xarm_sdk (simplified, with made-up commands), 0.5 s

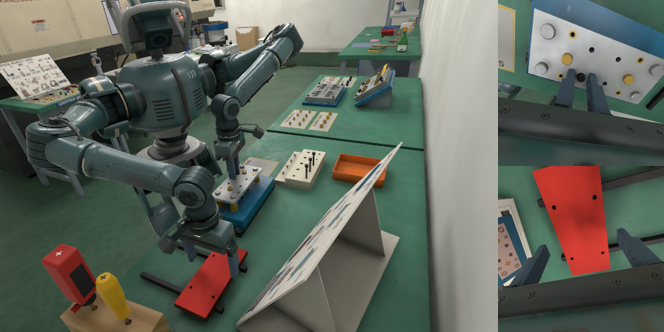R 564 -216 65, -1 0 -100, -92 -38 0, 100. L 365 9 105, 0 0 -100, 48 -88 0, 18. Base. Camera 963 -400 565, -67 53 -52, 65 75 -9
right.set_servo_cartesian([563.6, -216.4, 65.0, 179.8, 0.4, -67.4])
right.set_gripper_position(770)
left.set_servo_cartesian([364.5, 9.3, 105.1, 179.9, -0.2, 28.7])
left.set_gripper_position(140)
base.move(0.0, 0.0, 0.0)

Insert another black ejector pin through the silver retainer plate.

right.set_servo_cartesian([563.7, -216.2, 65.1, 179.8, 0.4, -67.4])
left.set_servo_cartesian([371.1, 32.5, 134.8, 180.0, 0.0, 28.7])
base.move(-0.3, 0.1, 0.0)
